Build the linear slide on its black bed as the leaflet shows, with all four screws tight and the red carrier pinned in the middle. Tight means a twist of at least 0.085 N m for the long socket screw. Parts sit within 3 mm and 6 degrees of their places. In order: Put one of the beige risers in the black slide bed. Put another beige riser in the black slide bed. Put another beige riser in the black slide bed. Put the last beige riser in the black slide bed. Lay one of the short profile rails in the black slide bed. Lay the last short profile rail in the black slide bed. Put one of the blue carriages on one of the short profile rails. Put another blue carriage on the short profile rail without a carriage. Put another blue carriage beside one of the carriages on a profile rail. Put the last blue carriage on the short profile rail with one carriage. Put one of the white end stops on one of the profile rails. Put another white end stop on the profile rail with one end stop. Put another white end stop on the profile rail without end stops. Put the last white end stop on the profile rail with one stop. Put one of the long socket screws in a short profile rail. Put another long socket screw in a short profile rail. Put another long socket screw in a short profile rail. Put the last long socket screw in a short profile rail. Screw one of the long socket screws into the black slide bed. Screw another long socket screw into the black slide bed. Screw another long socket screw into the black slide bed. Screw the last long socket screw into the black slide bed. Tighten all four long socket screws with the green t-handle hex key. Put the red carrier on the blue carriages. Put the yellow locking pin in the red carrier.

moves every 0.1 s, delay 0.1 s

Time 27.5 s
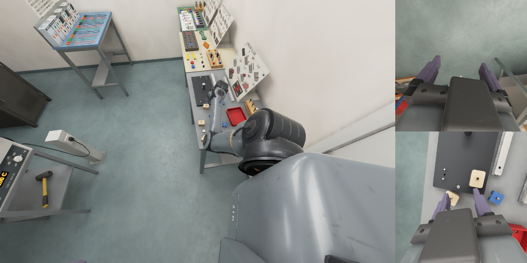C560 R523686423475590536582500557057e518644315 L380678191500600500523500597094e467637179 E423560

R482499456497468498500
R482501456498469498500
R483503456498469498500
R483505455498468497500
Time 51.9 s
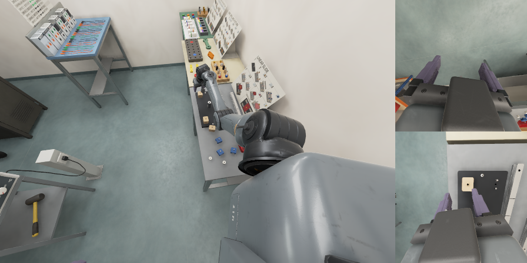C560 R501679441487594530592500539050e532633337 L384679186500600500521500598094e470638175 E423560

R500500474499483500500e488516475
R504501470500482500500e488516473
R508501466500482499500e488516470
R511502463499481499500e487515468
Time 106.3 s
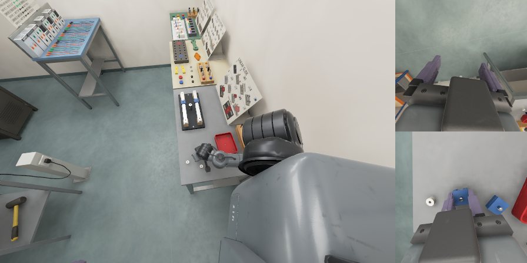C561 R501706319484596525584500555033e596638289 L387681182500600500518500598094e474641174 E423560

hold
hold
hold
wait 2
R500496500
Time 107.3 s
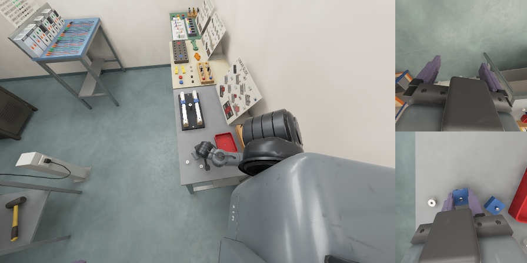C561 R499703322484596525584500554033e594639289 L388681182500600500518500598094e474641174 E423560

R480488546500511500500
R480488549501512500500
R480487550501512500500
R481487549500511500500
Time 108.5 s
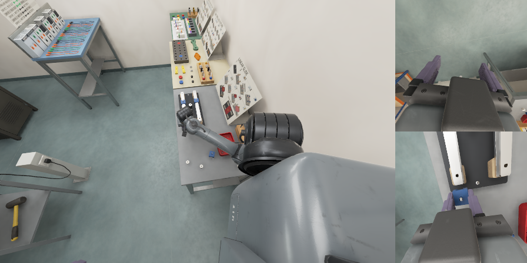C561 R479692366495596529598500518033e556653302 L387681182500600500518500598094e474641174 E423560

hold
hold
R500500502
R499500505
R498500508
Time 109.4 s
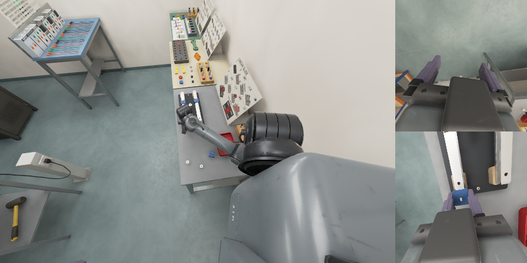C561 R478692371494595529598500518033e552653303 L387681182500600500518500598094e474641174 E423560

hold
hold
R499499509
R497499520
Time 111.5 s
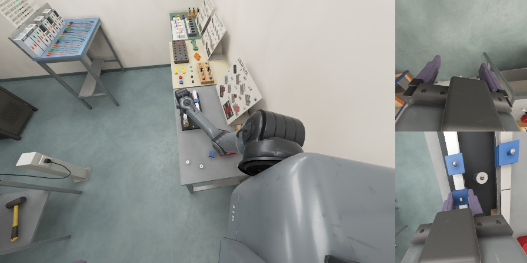C561 R472692402494595530598500518040e531649316 L387681182500600500518500598094e474641174 E423560

hold
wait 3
R500490499
R500481497500500500505
R502482485500502500500
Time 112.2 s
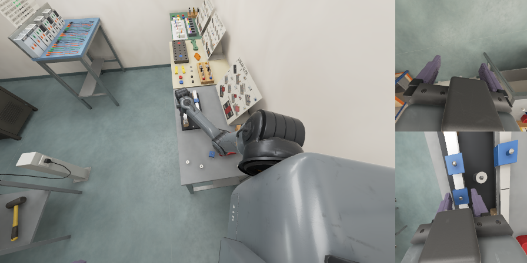C561 R472689401494595530598500519047e532649316 L387681182500600500518500598094e474641174 E423560

R505488469501503500500
R508495456501504500500
R509500450501505500500
R508501449502505500500
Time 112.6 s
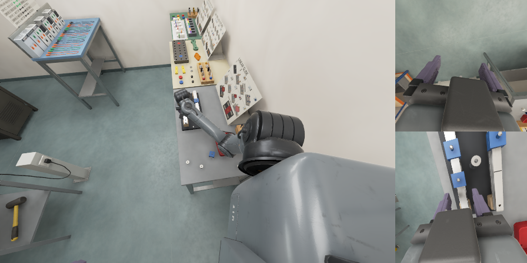C561 R475684386496595532599500513052e546652311 L387681182500600500518500598094e474641174 E423560

R508500450502505500500
R508500449502505500500
R508500449502505500500
R508500449501505500500
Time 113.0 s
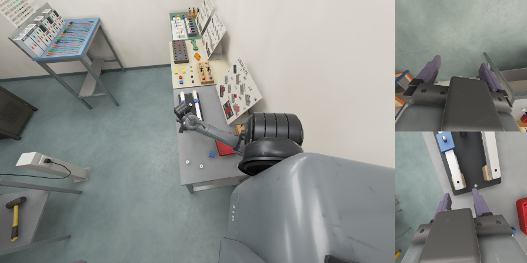C561 R479684367498594535600500507052e560649313 L387681182500600500518500598094e474641174 E423560

R508500450501505500500
R510501450501505500500
R514502451501506500500
R523505455502506500500
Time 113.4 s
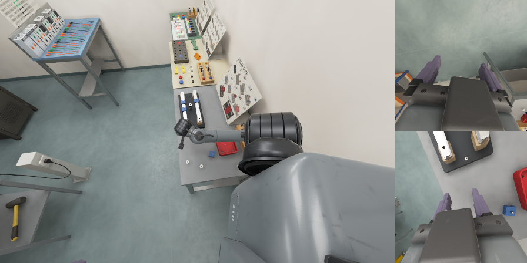C561 R484684342501593538600500498052e572638329 L387681182500600500518500598094e474641174 E423560

R531507460502506499500
R540509470502506499500
R545510479502506500500
R548511486501505500500
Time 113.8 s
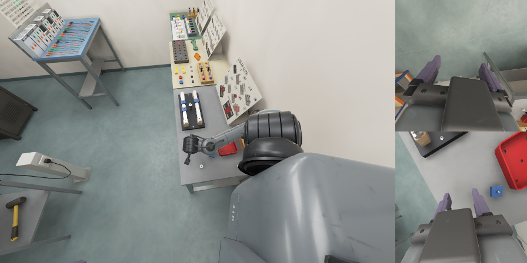C561 R500687326504591541599500489052e578624342 L387681182500600500518500598094e474641174 E423560

R546512490501504500500
R539510493501504500500
R530508495501503499500
R519509496500502499500
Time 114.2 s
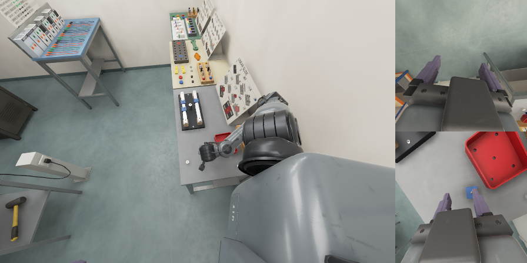C561 R519692323507590543598501482052e581611350 L387681182500600500518500598094e474641174 E423560

R509509498500501500500
R503506499
hold
hold
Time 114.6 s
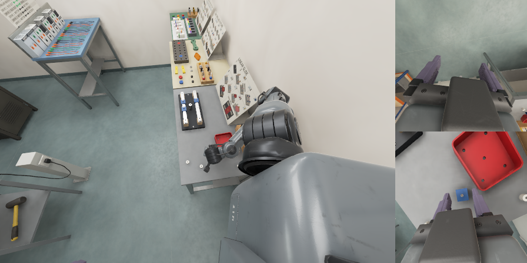C561 R523695322508590543598500481052e581610351 L387681182500600500518500598094e474641174 E423560

hold
hold
R500509499
R500519498
R500521498
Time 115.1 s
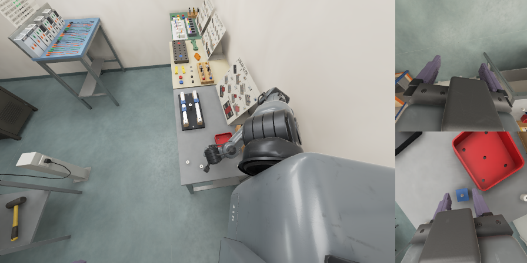C561 R523698322508590543598500481052e581613349 L387681182500600500518500598094e474641174 E423560

R500519499
R500513500
R500506500500500500460
R500502500500500500460
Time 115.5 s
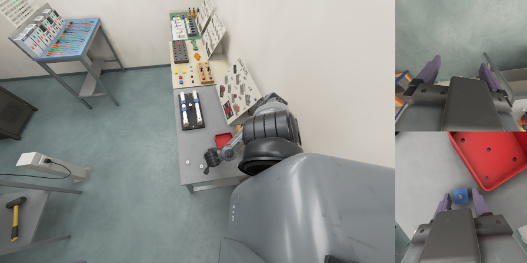C561 R523705322508590543598500481052e581616347 L387681182500600500518500598094e474641174 E423560

R499501500500500500460
R500501500
hold
R500500500500500500460
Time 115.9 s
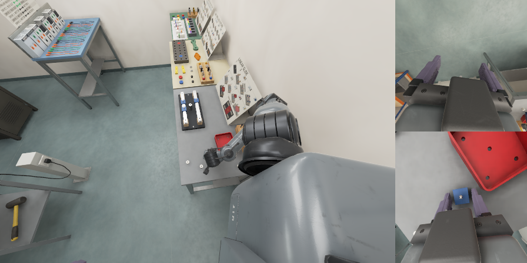C561 R523705322508590543598500481035e581616347 L387681182500600500518500598094e474641174 E423560

R500500500500500500490
R500500500500500500490
R500500500500500500490
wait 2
R500495500
R498491501
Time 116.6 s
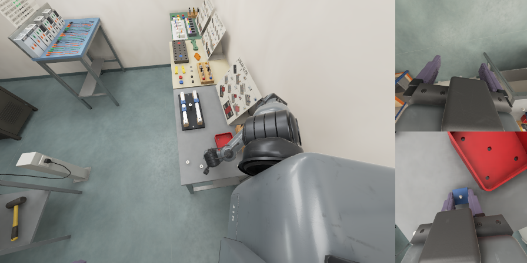C561 R523705322508590543598500481033e581616347 L387681182500600500518500598094e474641174 E423560

R487489509500498500500
R474488518500495500500
R466489525500492500500
R463490531500491500500
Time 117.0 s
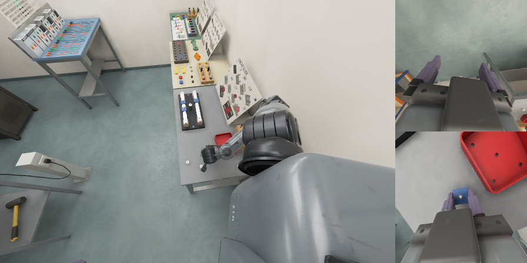C561 R517701326507590543599500485033e584618344 L387681182500600500518500598094e474641174 E423560

R466490538500491500500
R473489542501490501500
R483489546501490501500
R491489549501491500500
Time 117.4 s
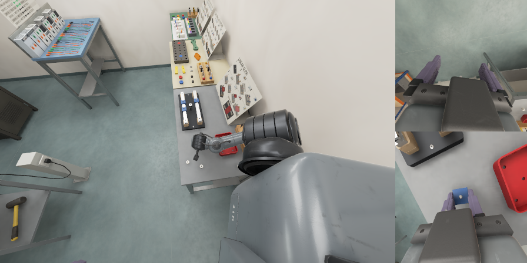C561 R501696343499590543600500501033e589634319 L387681182500600500518500598094e474641174 E423560

R500490548501491500500
R506490545501491500500
R510493538501493500500
R508495530501494500500
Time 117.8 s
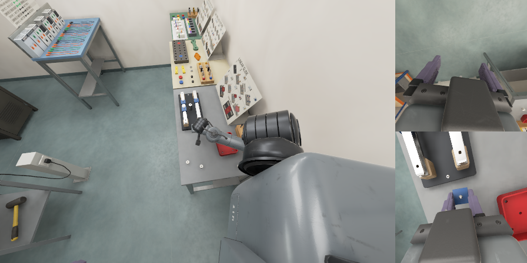C561 R501692361495590542599500513033e583645297 L387681182500600500518500598094e474641174 E423560

R504499519501496500500
R502502510
R501502504
hold
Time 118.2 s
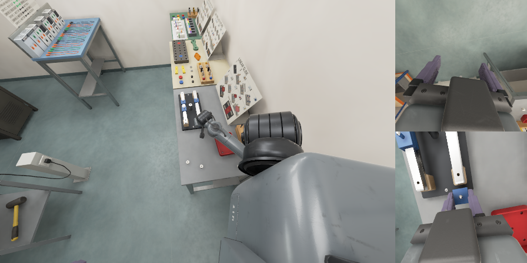C561 R503692371492590543598500518033e574650287 L387681182500600500518500598094e474641174 E423560

hold
hold
hold
R499500503
R499500505501500501500
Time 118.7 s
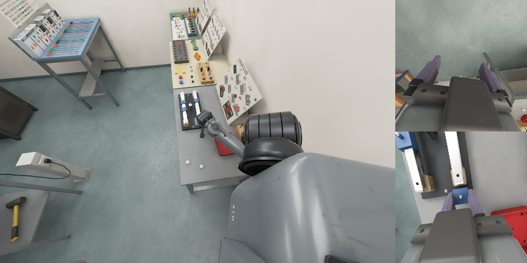C561 R503692371492590543598500518033e574650287 L387681182500600500518500598094e474641174 E423560

R498499507
R499499508
R498500509
R499500507
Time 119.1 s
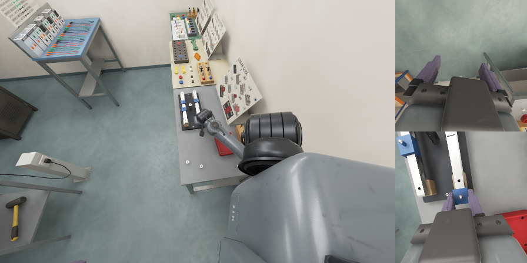C561 R502692374491590543598500518033e572651287 L387681182500600500518500598094e474641174 E423560

R499499504
hold
hold
hold
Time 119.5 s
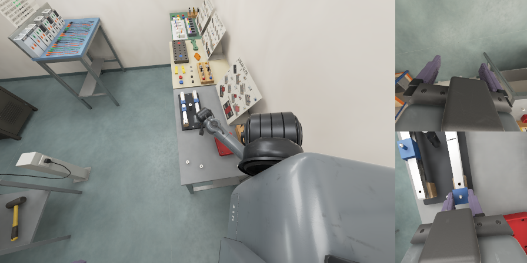C561 R502692376492590543598500518033e570652288 L387681182500600500518500598094e474641174 E423560

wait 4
R498499510
R496499520
R495499530
R494499536
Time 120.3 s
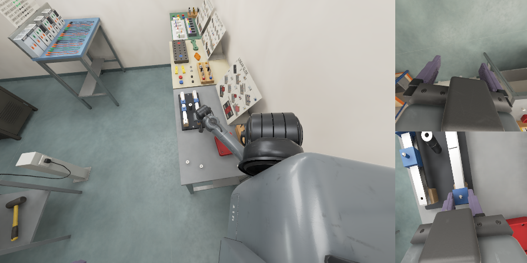C561 R501692383492590543598500518033e563653291 L387681182500600500518500598094e474641174 E423560

R493499538e478502526
R494499537e482500527
R495499532e482499522
R495499525e485498518
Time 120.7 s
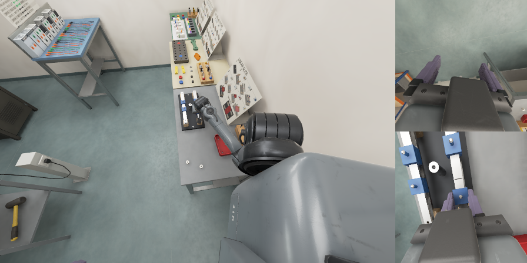C561 R498692398492590543598500518033e555654299 L387681182500600500518500598094e474641174 E423560

R497499517e492498513
R498499512e495499508
R498499508e496499505
R499499505e498499503
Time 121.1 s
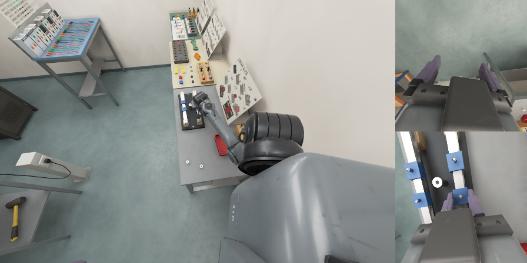C561 R496692405492590543598500518033e550653305 L387681182500600500518500598094e474641174 E423560

Re500500501
R499499501
hold
hold
R499499501500500500514
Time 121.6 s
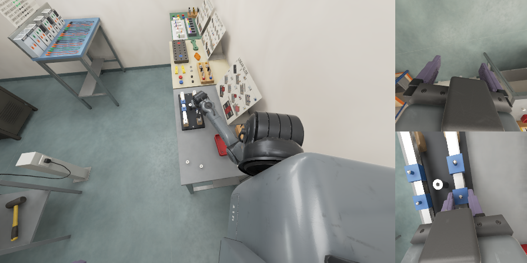C561 R496692406492590543598500518033e549653306 L387681182500600500518500598094e474641174 E423560

hold
hold
hold
hold
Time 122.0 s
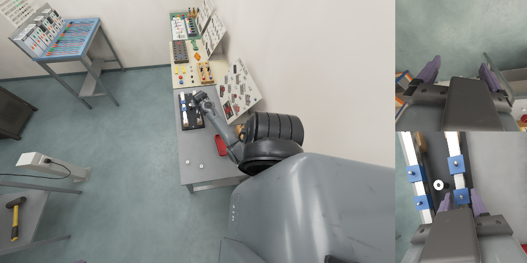C561 R496691406492590543598500518047e549653307 L387681182500600500518500598094e474641174 E423560

R501501499
hold
hold
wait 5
R501490500
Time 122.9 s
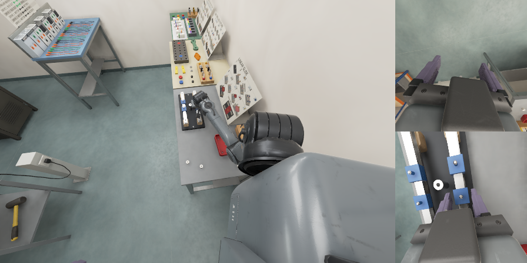C561 R496692406492590543598500518047e549653306 L387681182500600500518500598094e474641174 E423560

R500481497500500500491
R497482483
R494489467499500500500
R493496455
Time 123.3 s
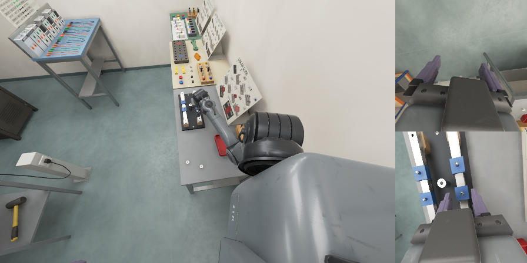C561 R496685400492590543598500518040e552654302 L387681182500600500518500598094e474641174 E423560

R492499449498500499500
R492500448
R491500448498500500500
R491501448498500500500
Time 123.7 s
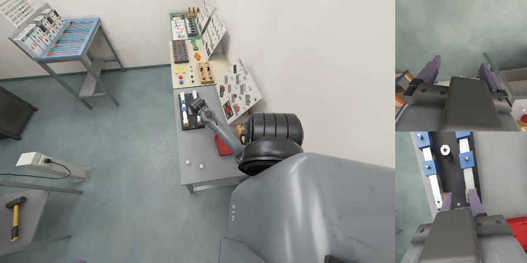C561 R493684378493591542598500518038e565652296 L387681182500600500518500598094e474641174 E423560

R491501447498499500500
R491500448498499500500
R491501447497500500500
R491503447
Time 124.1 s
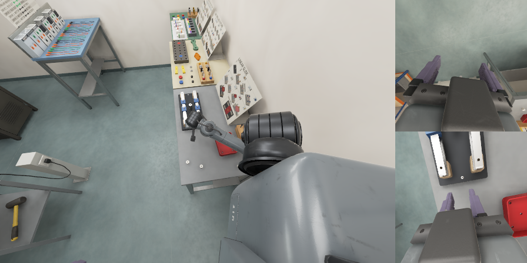C561 R490684354492592539598500519038e579646303 L387681182500600500518500598094e474641174 E423560

R491506447498500500500
R491509448498500499500
R491512449497500499500
R491515451
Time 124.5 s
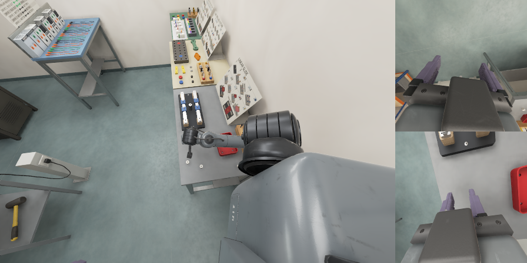C561 R487687331493593537598500518038e580640319 L387681182500600500518500598094e474641174 E423560

R491517453498500500500
R493515461498500500500
R495513469
R497512481
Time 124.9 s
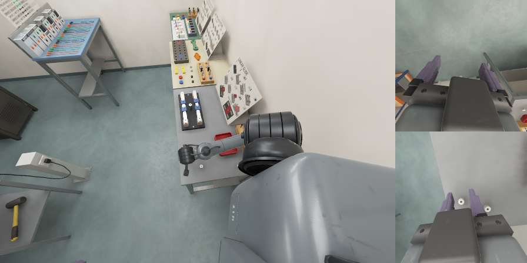C561 R485693313494594535598500518038e573640326 L387681182500600500518500598094e474641174 E423560

R498510492
R499506498
hold
hold
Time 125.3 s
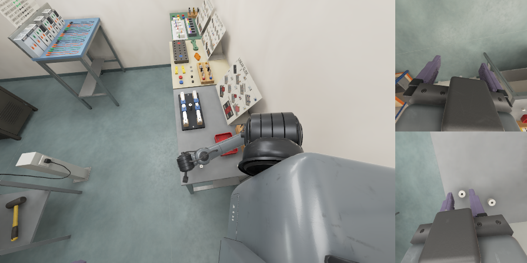C561 R484697308494594534598500518038e570640327 L387681182500600500518500598094e474641174 E423560

R500500500
hold
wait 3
R500508500
R500517499
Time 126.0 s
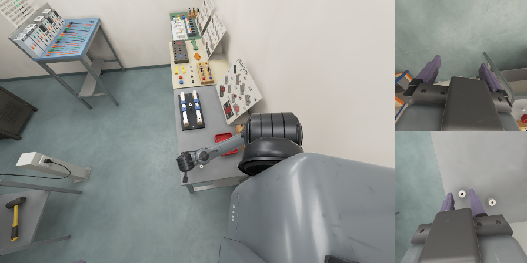C561 R484698308493594534598500518038e570640327 L387681182500600500518500598094e474641174 E423560

R500519499
R500515499
R500510500
R501506500499500500462
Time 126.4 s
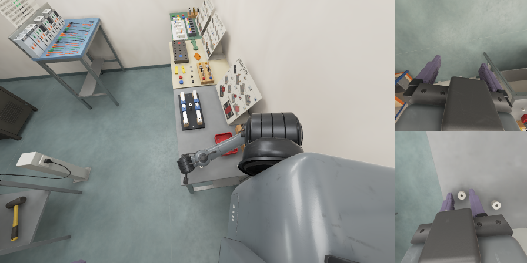C561 R484705308494594534598500518038e568640328 L387681182500600500518500598094e474641174 E423560

hold
R500501499
hold
hold
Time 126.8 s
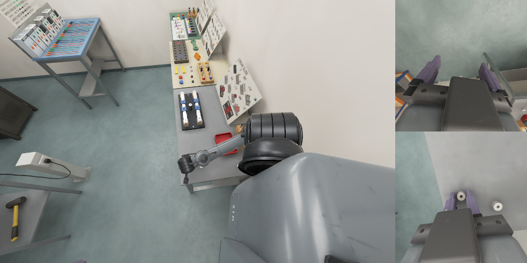C561 R484706308494594533598500518019e569641327 L387681182500600500518500598094e474641174 E423560

hold
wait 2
R500496500
R500490503
R498483514
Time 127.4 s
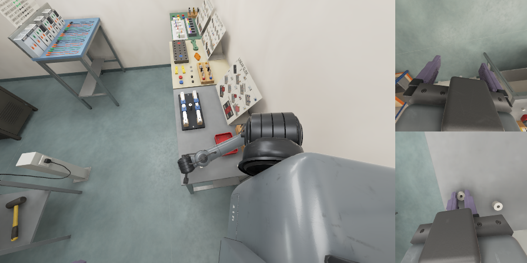C561 R484705308494594533598500518019e570640327 L387681182500600500518500598094e474641174 E423560

R497477526
R496474536e513507475
R495473542e508510471
R495472544e499511472
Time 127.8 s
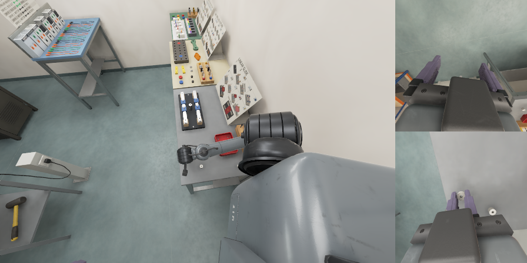C561 R483696318494594533598500518019e575642319 L387681182500600500518500598094e474641174 E423560

R495473545e491512476
R494475547e483513480
R494478547e476513485
R493481549e471511491
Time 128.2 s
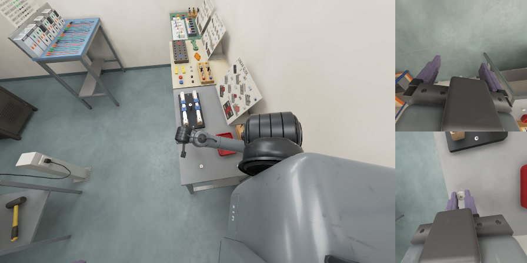C561 R480683340494594533598500518019e569650304 L387681182500600500518500598094e474641174 E423560

R493485550e468509498
R493489552e467507504
R493492552e467504509
R492495552e468501514
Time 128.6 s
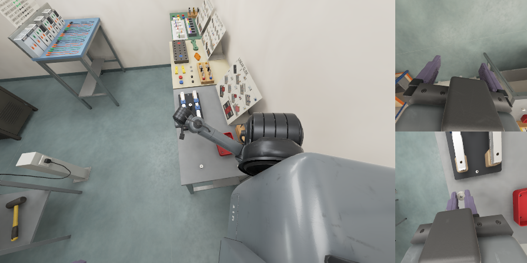C561 R477678362494594533598500518019e554653304 L387681182500600500518500598094e474641174 E423560

R492498553e469498518
R493499553e470496521
R493499553
R492500553
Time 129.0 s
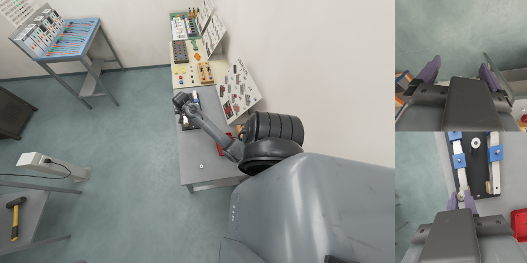C561 R473677385494594533598500518019e540652312 L387681182500600500518500598094e474641174 E423560

R492501553
R492503553
R493504553
R493505553
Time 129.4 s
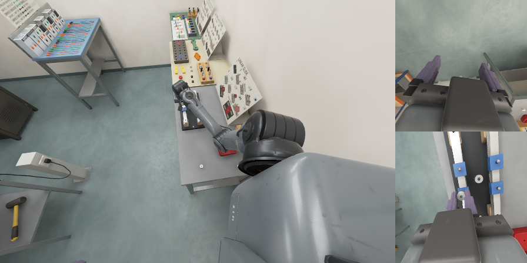C561 R470679405494594533598500518019e532647321 L387681182500600500518500598094e474641174 E423560

R493506553
R493507551
R493507548
R494506541
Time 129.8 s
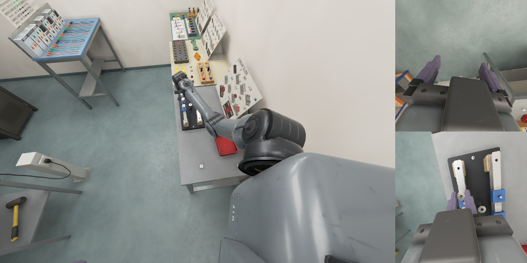C561 R466683430494594533598500518019e519632339 L387681182500600500518500598094e474641174 E423560

R496506532
R499507519
R500508509501500500500
hold
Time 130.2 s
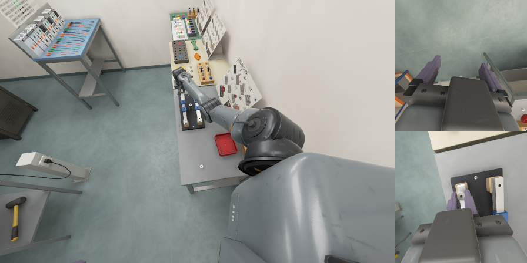C561 R464686441494594533598500519019e515622347 L387681182500600500518500598094e474641174 E423560

R500501501
hold
hold
hold
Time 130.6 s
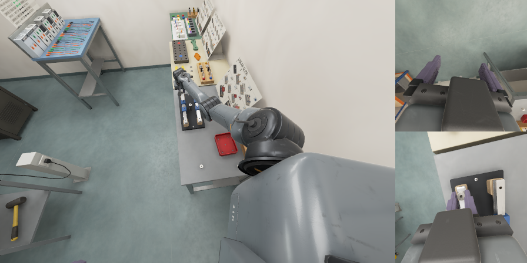C561 R464687442494594533598500519019e515622347 L387681182500600500518500598094e474641174 E423560

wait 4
R499499501
hold
hold
hold
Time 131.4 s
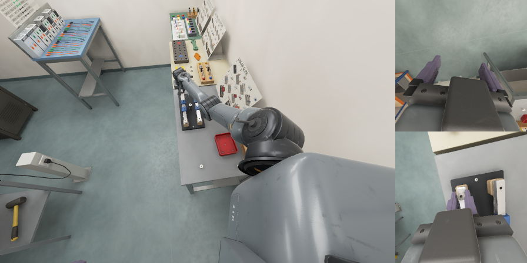C561 R464687442494594533598500519019e514622347 L387681182500600500518500598094e474641174 E423560

R500503500
R500506500
R500506500501500500500
R500505500
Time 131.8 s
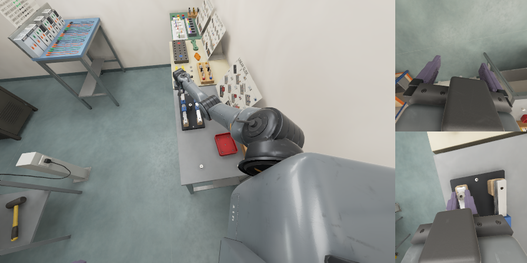C561 R464689442494594534598500518019e514621347 L387681182500600500518500598094e474641174 E423560

hold
hold
R500500500500500500515
R500500500500500500513
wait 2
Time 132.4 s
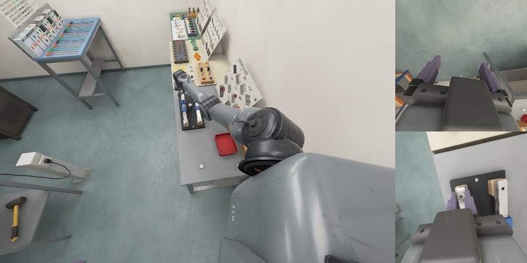C561 R464689442494594534598500518019e514621347 L387681182500600500518500598094e474641174 E423560

hold
hold
hold
hold
R501494500
